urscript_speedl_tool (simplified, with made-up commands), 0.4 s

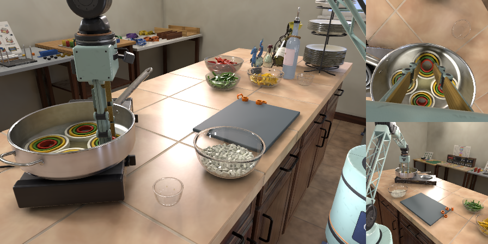R -203 361 686, 0 100 0, 8 0 -100, 46. Base. Camera 493, 0 43 90, 100 0 0

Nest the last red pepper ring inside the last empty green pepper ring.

speedl(in_tool([0.000, 0.000, 0.000, 0.00, 0.00, 0.00]), a=5)
rq_move(170)
set_base([0.000, 0.000, 0.000])
